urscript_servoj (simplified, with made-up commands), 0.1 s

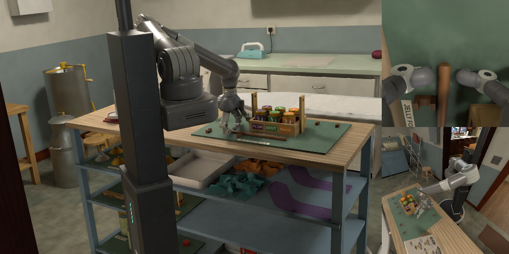R joints -93 73 -62 117 67 68 -69, 406 309 18, 0 0 -100, 85 52 0, 27, tips 0 -27 158, 30 125 157, 0 24 160, -30 125 157. Torso joints 881. Base. Camera -437 -1302 645, 35 88 -31, 92 -40 -8
servoj([-1.6151, 1.2699, -1.0787, 2.0370, 1.1759, 1.1842, -1.1974])
rq_move(209)
set_thumb([0.000, -0.027, 0.158])
set_index([0.030, 0.125, 0.157])
set_middle([0.000, 0.024, 0.160])
set_ring([-0.030, 0.125, 0.157])
set_torso([0.881])
set_base([0.000, 0.000, 0.0000])

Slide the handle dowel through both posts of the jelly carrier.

servoj([-1.6154, 1.2697, -1.0790, 2.0383, 1.1771, 1.1833, -1.1984])
rq_move(212)
set_thumb([0.000, -0.025, 0.158])
set_middle([0.000, 0.022, 0.160])
set_ring([-0.030, 0.124, 0.158])
set_base([0.000, 0.000, -0.0001])
